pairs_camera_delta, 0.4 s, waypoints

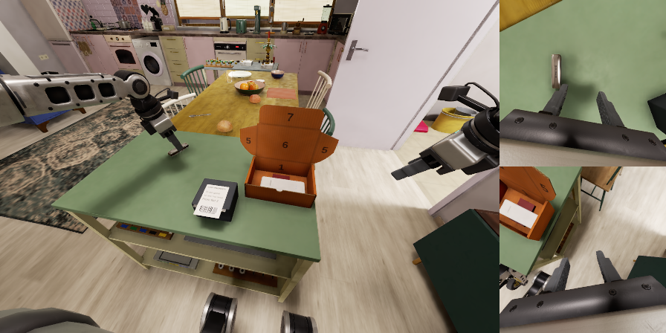R 352 5 369, -9 41 91, 88 -39 27, 50. L -262 -84 582, 14 56 81, 67 55 -50, 55. Base. Camera 430, 0 -73 -68

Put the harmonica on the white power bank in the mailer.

R: position x=+0 y=+0 z=+0 | L: position x=-54 y=-12 z=+25 rotation rx=+0.3 ry=-3.7 rz=-10.0 | base forward=+0 left=+0 turn_left=+0.0
